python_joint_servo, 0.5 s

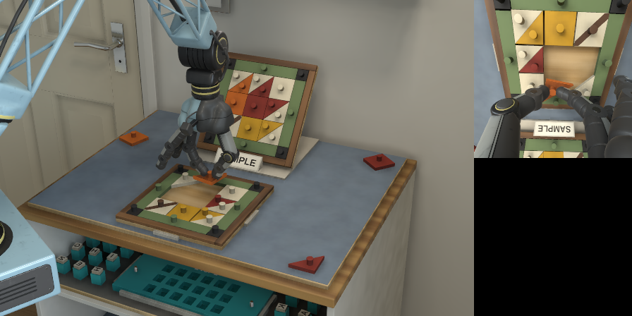R joints 12 30 30 117 -24 39 -85, 620 119 86, 1 0 -100, -46 89 -1, 10, tips 0 -18 176, 30 109 169, 0 15 178, -30 108 169. Torso joints 482. Base. Camera -130 -1101 864, 49 73 -47, 82 -57 -2
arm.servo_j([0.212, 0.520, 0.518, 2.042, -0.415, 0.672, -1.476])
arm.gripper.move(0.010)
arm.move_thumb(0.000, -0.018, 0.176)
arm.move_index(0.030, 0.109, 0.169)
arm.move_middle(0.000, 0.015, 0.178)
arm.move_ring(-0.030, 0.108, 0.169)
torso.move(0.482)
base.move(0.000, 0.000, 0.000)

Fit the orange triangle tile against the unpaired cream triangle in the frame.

arm.servo_j([0.175, 0.513, 0.570, 2.090, -0.450, 0.648, -1.538])
arm.gripper.move(0.000)
arm.move_thumb(0.000, -0.015, 0.174)
arm.move_middle(0.000, 0.010, 0.176)
arm.move_ring(-0.030, 0.109, 0.169)
